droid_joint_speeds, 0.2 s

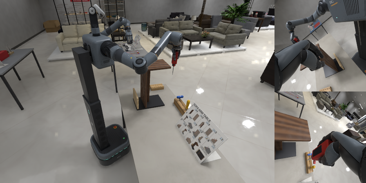R joints 12 78 13 103 92 -80 -12, 539 -446 1359, -1 2 -100, 88 47 0, 33, tips 2 23 121, 26 69 124, 6 77 126, -14 67 121. L joints 50 63 -19 116 125 -92 -43, 446 124 1387, -5 -11 -99, 32 94 -12, 10, tips 17 -34 123, 25 -60 124, 6 -60 125, -14 -61 120. Torso joints 917. Base. Camera -407 -1207 1799, 49 67 -56, 80 -59 -1

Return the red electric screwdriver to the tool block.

[0.17, -0.05, -0.44, -0.32, -0.47, 0.35, 0.37, 0.81, 0.000, 0.000, 0.000, 0.000, 0.000, 0.000, 0.000, 0.000, 0.000, 0.000, 0.000, 0.000, -0.01, 0.00, 0.00, -0.01, 0.00, 0.00, -0.01, 0.89, 0.000, 0.000, 0.000, 0.000, 0.000, 0.000, 0.000, 0.000, 0.000, 0.000, 0.000, 0.000, 0.000, 0.000, 0.000, 0.00]
